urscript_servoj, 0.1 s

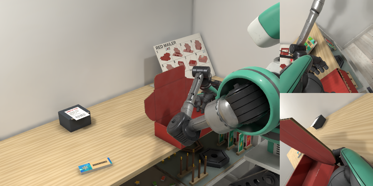R joints 45 32 -46 54 126 -67 -3, 530 -108 884, -46 86 -21, 88 41 -26, 85, tips 15 -3 124, 21 96 125, 4 97 125, -13 97 122, -28 96 106. L joints 52 6 -57 91 51 -83 -23, 424 -122 927, 9 16 -98, -7 99 15, 60, tips 15 -10 124, 21 -84 125, 4 -84 125, -12 -85 121, -26 -84 111. Torso joints 299. Base. Camera -409 977 1644, 70 -58 -42, -65 -76 -3
servoj([0.7837, 0.5578, -0.8057, 0.9343, 2.2034, -1.1649, -0.0584]) # right
rq_move(30) # right
set_thumb([0.015, -0.003, 0.124]) # right
set_index([0.021, 0.096, 0.125]) # right
set_middle([0.004, 0.097, 0.125]) # right
set_ring([-0.013, 0.097, 0.122]) # right
set_little([-0.028, 0.096, 0.106]) # right
servoj([0.9130, 0.0984, -1.0024, 1.5934, 0.8929, -1.4458, -0.4022]) # left
rq_move(97) # left
set_thumb([0.015, -0.010, 0.124]) # left
set_index([0.021, -0.084, 0.125]) # left
set_middle([0.004, -0.084, 0.125]) # left
set_ring([-0.012, -0.085, 0.121]) # left
set_little([-0.026, -0.084, 0.111]) # left
set_torso([0.299])
set_base([0.000, 0.000, 0.0000])

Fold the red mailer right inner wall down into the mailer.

servoj([0.7780, 0.5515, -0.7997, 0.9181, 2.2062, -1.1664, -0.0862]) # right
rq_move(70) # right
set_thumb([0.002, 0.002, 0.123]) # right
set_little([-0.028, 0.098, 0.106]) # right
servoj([0.9113, 0.0998, -1.0008, 1.5916, 0.8933, -1.4409, -0.4064]) # left
set_thumb([0.015, -0.009, 0.124]) # left
set_little([-0.027, -0.087, 0.109]) # left
set_base([0.000, 0.000, -0.0002])
